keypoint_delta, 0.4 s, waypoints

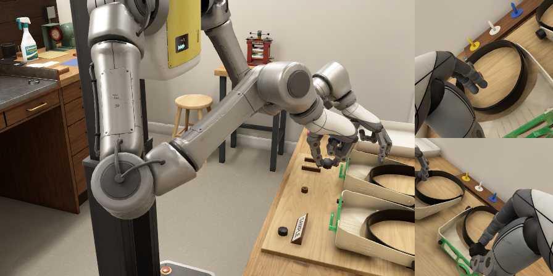R 258 401 786, 4 97 24, 100 -4 -1, 8, tips 16 34 134, 17 66 136, 7 49 67, -11 46 60. L 432 511 1042, 0 100 0, -93 0 36, 85, tips 10 0 134, 26 -101 135, 7 -102 135, -11 -43 72. Base. Camera 1466, 0 40 91, 100 0 0

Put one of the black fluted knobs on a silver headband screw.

R500500500507500500492500500t501515496i503485495m500500500r500499501 L501513500506499496488501504t500495501i500502500m500502500r500499500 B501499500
